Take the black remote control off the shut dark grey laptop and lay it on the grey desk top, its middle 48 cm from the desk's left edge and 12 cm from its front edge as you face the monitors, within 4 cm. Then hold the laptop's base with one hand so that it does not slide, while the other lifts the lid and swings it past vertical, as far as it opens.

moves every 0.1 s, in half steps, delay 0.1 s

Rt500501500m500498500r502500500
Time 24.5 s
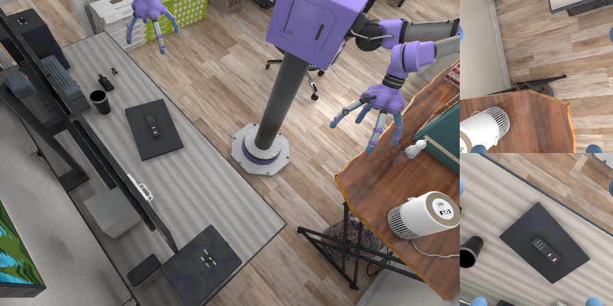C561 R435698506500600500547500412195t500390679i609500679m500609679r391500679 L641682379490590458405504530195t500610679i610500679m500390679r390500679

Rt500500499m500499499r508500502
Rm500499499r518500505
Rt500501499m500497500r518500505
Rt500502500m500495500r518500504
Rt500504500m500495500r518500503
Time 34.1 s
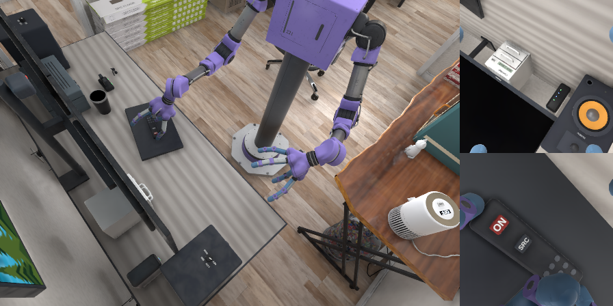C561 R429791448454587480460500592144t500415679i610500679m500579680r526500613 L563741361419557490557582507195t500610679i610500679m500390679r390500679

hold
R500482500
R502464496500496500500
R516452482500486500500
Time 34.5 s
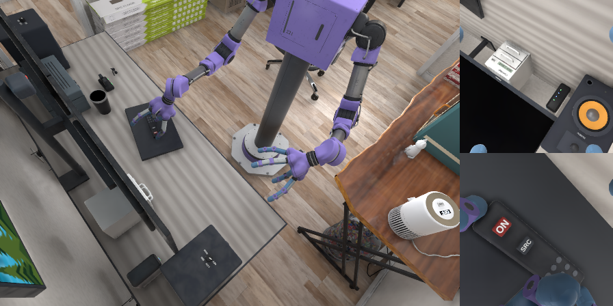C561 R429790448454587480460500592144t500418679i610500679m500582680r526500613 L563741361419557490557582507195t500610679i610500679m500390679r390500679

R532456468500476500500
R552470452500464500500
R566490440502454498500
R576498432502452498500
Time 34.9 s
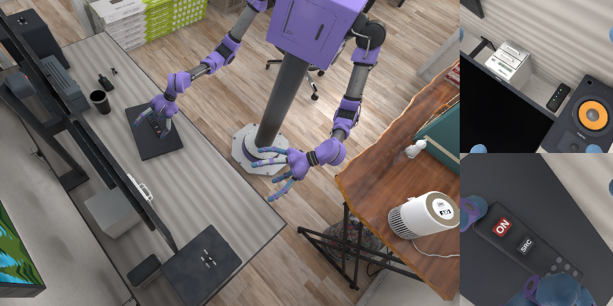C561 R436781442458587473445500584144t500418679i610500679m500582680r526500613 L563741361419557490557582507195t500610679i610500679m500390679r390500679

R580496428500454498500
R582496430500454498500
R584496432500454498500
R584498434498452498500
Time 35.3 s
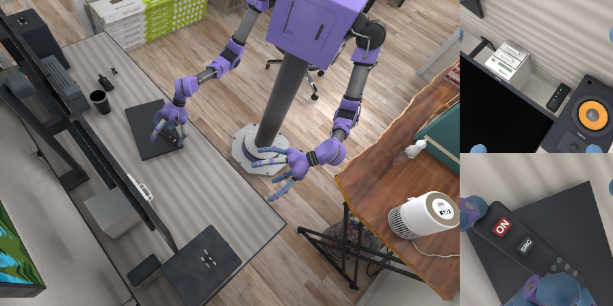C561 R453780427470587461420499559144t500418679i610500679m500582680r526500613 L563741361419557490557582507195t500610679i610500679m500390679r390500679

R586498434498452498500
R586504436498452498500
R586508438498454498500
R586514442498454498500
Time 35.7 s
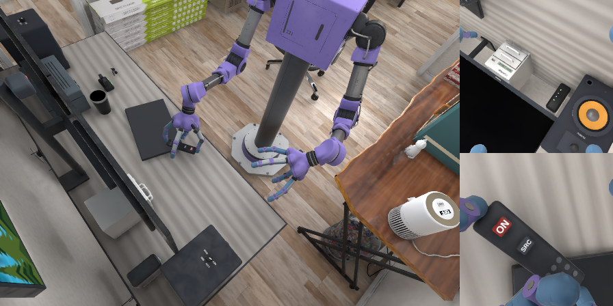C561 R472780412486587453404500527144t500418679i610500679m500582680r526500613 L563741361419557490557582507195t500610679i610500679m500390679r390500679

R586518444498454500500
R578522448498456500500
R566528456498460500500
R546540472498470498500
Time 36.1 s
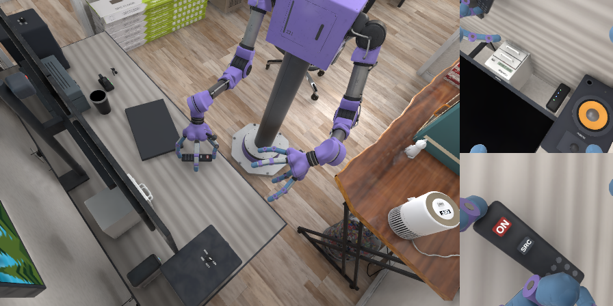C561 R491784400503587450400500494144t500418679i610500679m500582680r526500613 L563741361419557490557582507195t500610679i610500679m500390679r390500679

R526548484498484498500
R510544494500494500500
R504532500500498500500
R500516500
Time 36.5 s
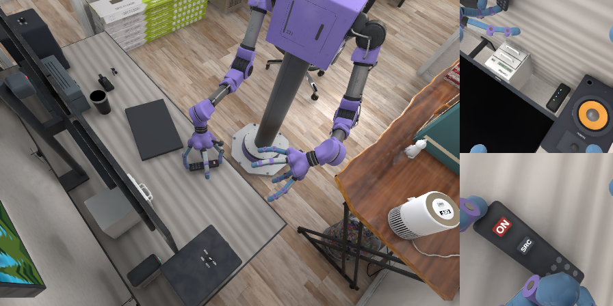C561 R498793396510587451402500479144t500418679i610500679m500582680r526500613 L563741361419557490557582507195t500610679i610500679m500390679r390500679

hold
hold
hold
R500500502t500487500m500510500
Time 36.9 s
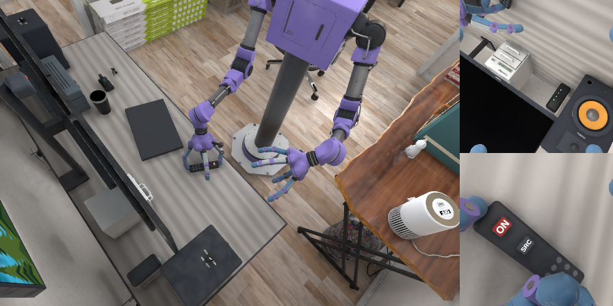C561 R498795395511586451402500479144t500418679i610500679m500582680r526500613 L563741361419557490557582507195t500610679i610500679m500390679r390500679

Rt500483498m500514498
Rt500479496m500518497
Rt500486498m500513498
Rt500497501m500504500
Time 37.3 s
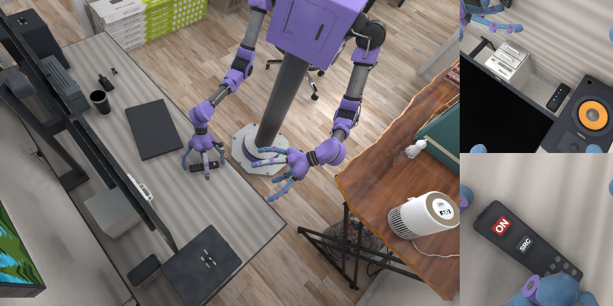C561 R498795396511586451402500479177t500400677i610500679m500596678r526500613 L563741361419557490557582507195t500610679i610500679m500390679r390500679

Rt500504502m500498501
Rt500507502m500495501
hold
hold
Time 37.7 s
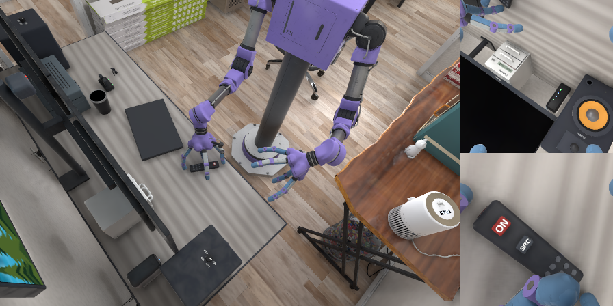C561 R498795396511586451402500479175t500402679i610500679m500596679r526500613 L563741361419557490557582507195t500610679i610500679m500390679r390500679

R500482500t500501500
R500462500
R500440500
R500430500
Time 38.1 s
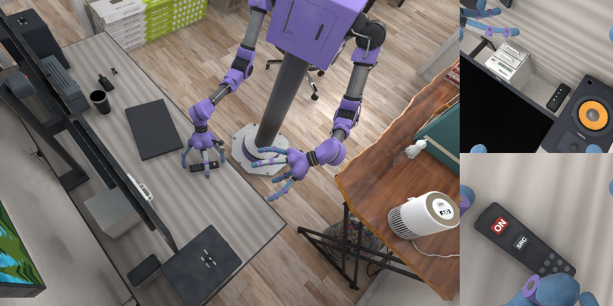C561 R498790396511586451402500479172t500403679i610500679m500595679r526500613 L563741361419557490557582507195t500610679i610500679m500390679r390500679

R500450498
hold
R500500500
hold
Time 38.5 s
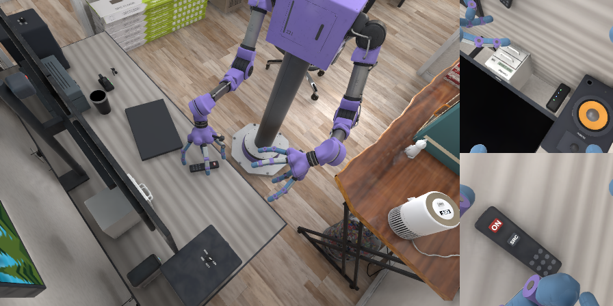C561 R498782396511586451402500479172t500403679i610500679m500595679r526500613 L563741361419557490557582507195t500610679i610500679m500390679r390500679

Rt500497502m500491501
Rt500484496m500482502
Rt500473490m500486503
Rt500474488m500492503
Rt500477488m500493503
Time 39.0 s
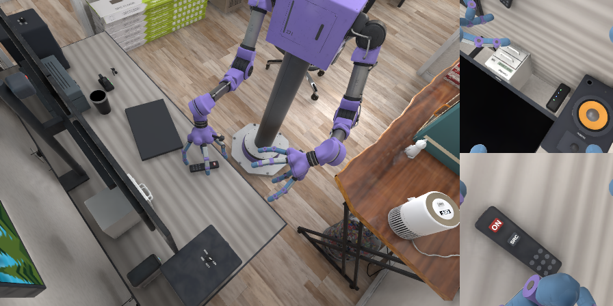C561 R498782396511586451402500479173t500389676i610500679m500582681r526500613 L563741361419557490557582507195t500610679i610500679m500390679r390500679

Rt500485492m500491503
Rt500489494m500489502
Rt500491495m500488502
Rt500492495m500487501
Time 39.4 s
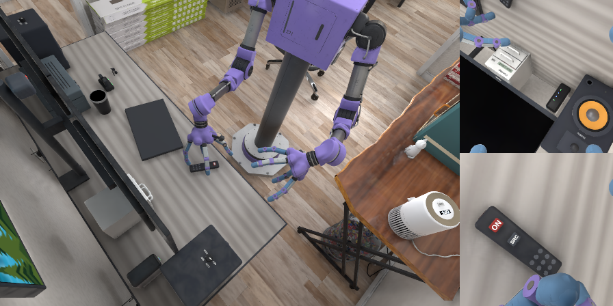C561 R498782396511586451402500479189t500364664i610500679m500573684r526500613 L563741361419557490557582507195t500610679i610500679m500390679r390500679

Rt500492494m500487501
Rt500492494m500487500
Rt500492494m500487500
Rm500487499
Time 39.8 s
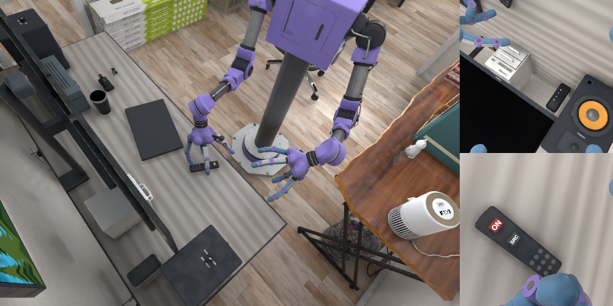C561 R498782396511586451402500479184t500354657i610500679m500558686r526500613 L563741361419557490557582507195t500610679i610500679m500390679r390500679

R496500500500498502500t500499499m500487499
R472492496496494508500t500502501m500487498
R442484492494490518500t500501501m500487498
R416478492492486524500t500499499m500487498
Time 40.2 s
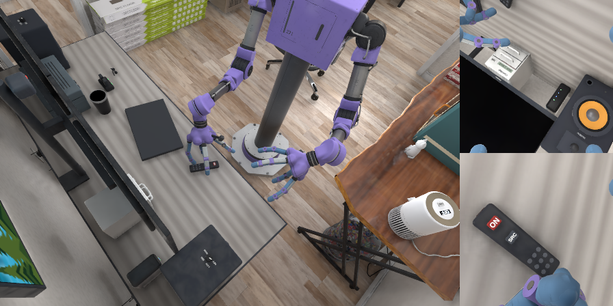C561 R496781395510586450403497477173t500350654i610500679m500543685r526500613 L563741361419557490557582507195t500610679i610500679m500390679r390500679

R406474492490484528500m500488498
R398472492488482532500m500488497
R398470492488482532500m500487496
R398470492488482532500m500488496
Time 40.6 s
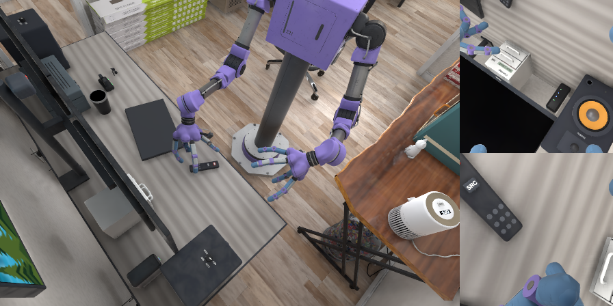C561 R476776393499583445409476466160t500349653i610500679m500529682r526500613 L563741361419557490557582507195t500610679i610500679m500390679r390500679

R398468492488482534500m500488496
R398468492488482534500m500489496
R398466492488484532500m500489496
R398466494488484534500m500489495
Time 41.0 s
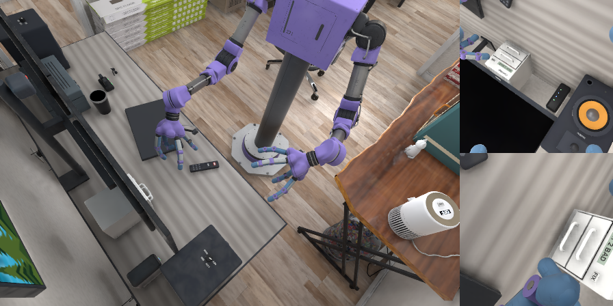C561 R454769391488577437423453457146t500349653i610500679m500514677r526500613 L563741361419557490557582507195t500610679i610500679m500390679r390500679

R398466496488484536500m500489495
R402470502490484536500m500491495
R406476508492484536500m500494497
R414482506492486534500
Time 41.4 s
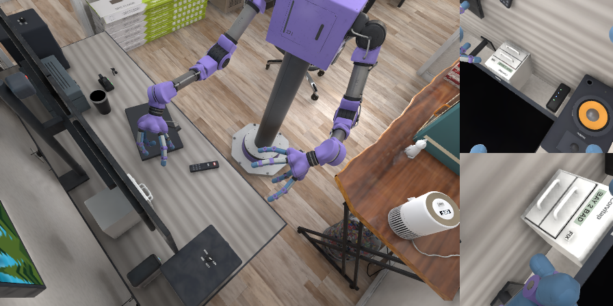C561 R432762390478568430443433453133t500349653i610500679m500502672r526500613 L563741361419557490557582507195t500610679i610500679m500390679r390500679

R422488498490488532500
R430496488490492532500
R434504484488498530500
R446514484490500524500
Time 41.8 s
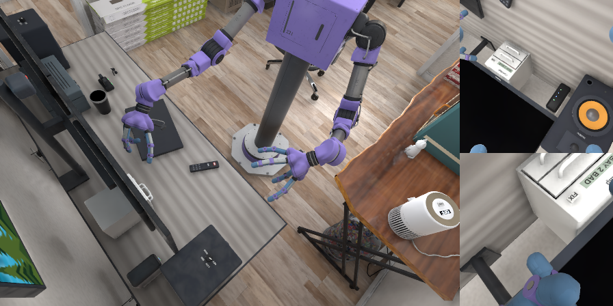C561 R414758389470557424465419453130t500349653i610500679m500499670r526500613 L563741361419557490557582507195t500610679i610500679m500390679r390500679

R458522488492502520500
R472528492494504514500
R484532496498504508500
R492530498500504504500
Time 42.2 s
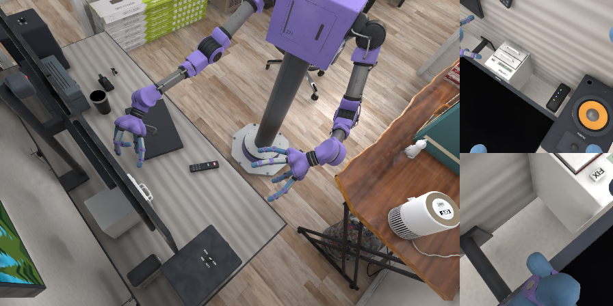C561 R404762387462547420478412458130t500349653i610500679m500499670r526500613 L563741361419557490557582507195t500610679i610500679m500390679r390500679

R496524500
hold
hold
R500500500
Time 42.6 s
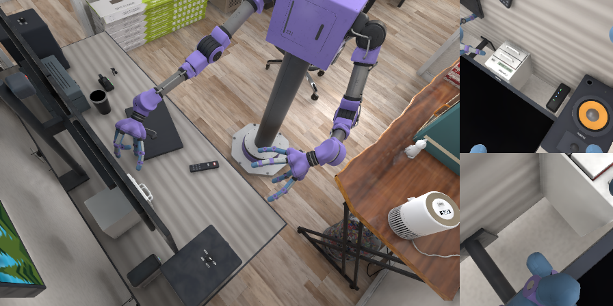C561 R403767387460547421479412459130t500349653i610500679m500499670r526500613 L563741361419557490557582507195t500610679i610500679m500390679r390500679

hold
hold
R508500502
R516500506
R522502510
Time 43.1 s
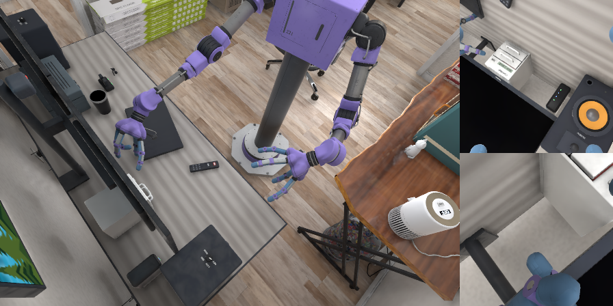C561 R403767387460547421479412458130t500349653i610500679m500499670r526500613 L563741361419557490557582507195t500610679i610500679m500390679r390500679

R522502508t500499499
R524502508
R524502510t500496496
R524502512
